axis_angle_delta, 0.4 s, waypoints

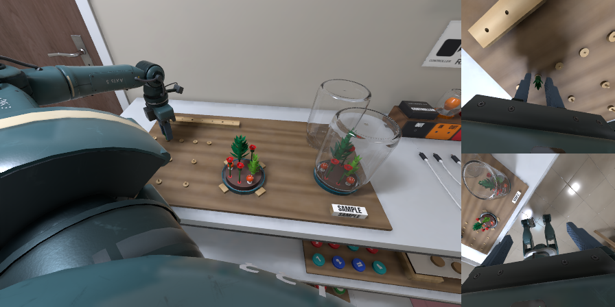R 408 -85 1274, 0 0 -100, 0 -100 0, 110. L 298 609 862, 0 0 -100, -9 -100 0, 29. Base. Head 47 44. Camera 85 60 1295, 49 52 -70, 73 -69 0

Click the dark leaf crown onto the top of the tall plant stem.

left position: 0.0 0.0 0.0; rotation: 0.34 -0.87 -0.35 0.1; gripper: 2.5
base: 0.0 0.0 0.0
